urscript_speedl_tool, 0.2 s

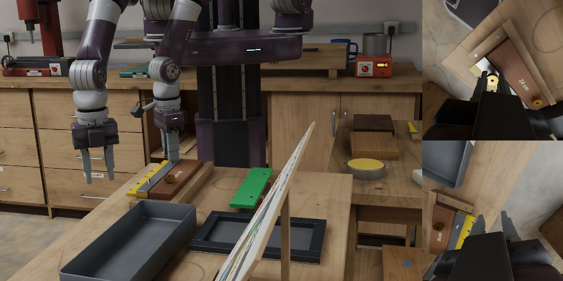R -266 387 1079, 0 100 0, -95 0 -32, 38. L -124 414 1294, 1 100 1, 42 0 -91, 24. Base. Camera 478, -1 28 96, 100 5 0

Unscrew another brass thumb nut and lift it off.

speedl(in_tool([0.000, 0.000, 0.000, 0.00, 0.00, 0.00]), a=5) # right
rq_move(153) # right
speedl(in_tool([0.001, -0.001, -0.024, 0.00, 0.00, 0.00]), a=5) # left
rq_move(213) # left
set_base([0.000, 0.000, 0.00])
